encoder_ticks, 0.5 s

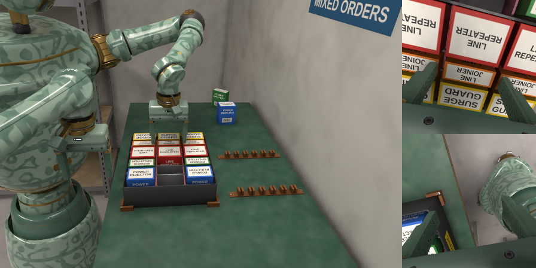R joints 97 24 -79 124 -133 125 105, 381 -60 127, 1 0 -100, -76 -64 0, 86. L joints -49 129 58 130 123 -85 49, 406 212 102, 0 0 -100, -76 -65 0, 84. Torso joints 229. Base. Camera 892 -378 558, -46 74 -49, 83 55 5
3156,2326,1151,3457,531,3467,3244,86,1494,3521,2709,3528,3444,1076,2605,84,229,0,0,2048

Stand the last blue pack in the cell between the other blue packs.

3156,2326,1151,3457,531,3467,3244,86,1526,3521,2711,3526,3485,1061,2598,86,229,0,0,2048
